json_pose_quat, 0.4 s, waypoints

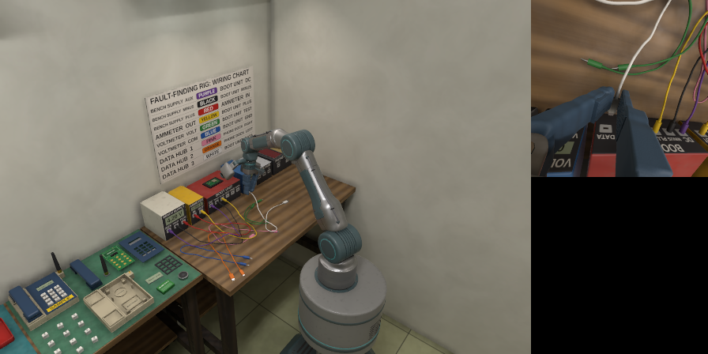R 632 -136 72, 0 15 -99, 9 98 15, 10. Base. Camera -455 1008 1087, 56 -66 -51, -77 -64 -1
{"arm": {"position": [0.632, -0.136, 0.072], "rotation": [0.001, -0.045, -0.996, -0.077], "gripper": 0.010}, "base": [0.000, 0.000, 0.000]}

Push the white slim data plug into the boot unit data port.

{"arm": {"position": [0.667, -0.138, 0.053], "rotation": [-0.002, -0.010, -0.997, -0.077], "gripper": 0.005}}
